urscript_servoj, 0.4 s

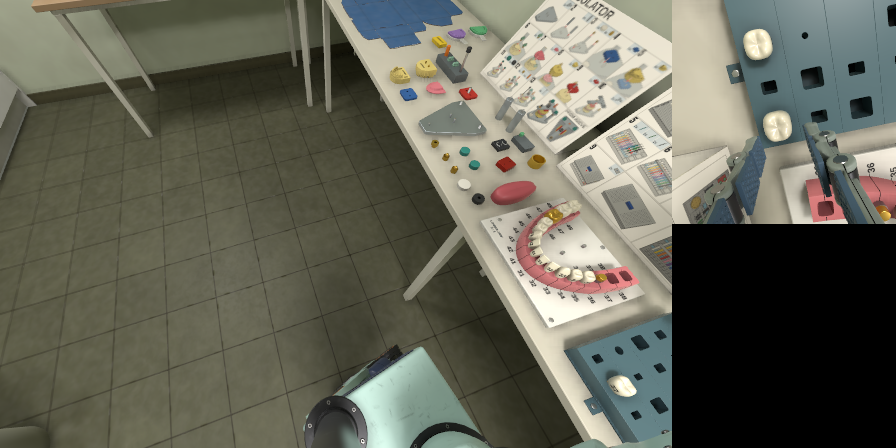R joints -8 40 -23 83 17 61 82, 590 -65 104, -1 0 -100, -98 17 1, 41. Torso joints 345. Base. Camera -47 192 614, 24 43 -87, 87 -49 0
servoj([-0.1466, 0.6939, -0.4005, 1.4450, 0.2882, 1.0704, 1.4347])
rq_move(179)
set_torso([0.345])
set_base([0.000, 0.000, 0.0000])

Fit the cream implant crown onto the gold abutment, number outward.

servoj([-0.1397, 0.7149, -0.4095, 1.4353, 0.3018, 1.0555, 1.4692])
set_base([0.000, 0.000, -0.0002])
